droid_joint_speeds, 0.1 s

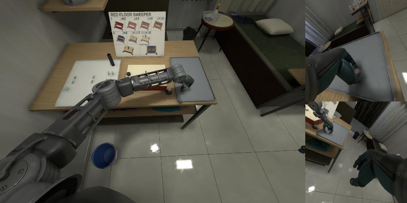R joints 64 97 -50 120 96 -64 8, 451 -408 1076, 0 0 -100, 95 30 0, 36, tips 15 21 124, 24 72 126, 6 72 125, -10 41 66. L joints 68 19 -71 67 55 -56 19, 691 37 861, 0 -1 -100, -87 49 -1, 18, tips 15 -24 125, 15 -70 126, 6 -44 74, -10 -40 66. Torso joints 298. Base. Head 29 61. Camera 217 32 1444, 42 23 -88, 49 -87 0

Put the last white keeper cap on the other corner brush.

[0.00, 0.00, 0.00, 0.00, 0.00, 0.00, 0.00, 0.62, 0.000, 0.000, 0.000, 0.000, 0.000, 0.000, 0.000, 0.000, 0.000, 0.000, 0.000, 0.000, 0.00, 0.00, 0.00, 0.00, 0.00, 0.00, 0.00, 0.90, -0.010, -0.020, 0.000, 0.000, 0.020, 0.000, 0.000, 0.000, 0.000, 0.000, 0.000, 0.000, 0.000, 0.000, 0.000, 0.00, 0.00, 0.00]
